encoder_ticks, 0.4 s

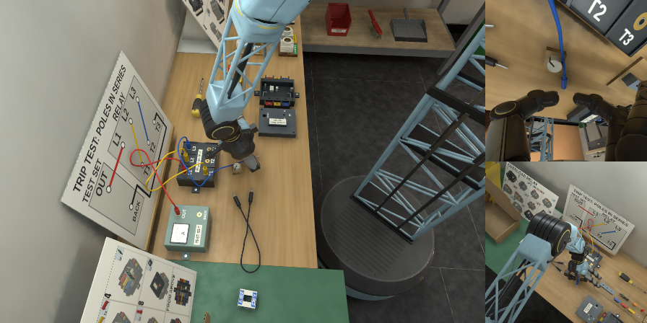R joints 39 85 -7 80 -12 34 82, 434 -455 48, -39 2 -92, -35 -93 12, 23, tips 0 -24 158, 30 125 157, 0 22 160, -30 124 157. Torso joints 929. Camera 845 -87 872, -38 -37 -85, -70 71 1
2489,3011,1969,2959,1916,2439,2982,23,0,-24,158,30,125,157,0,22,160,-30,124,157,929

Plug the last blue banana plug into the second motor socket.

2487,3057,1967,2910,1921,2441,2981,23,0,-25,158,30,125,157,0,22,160,-30,125,157,929
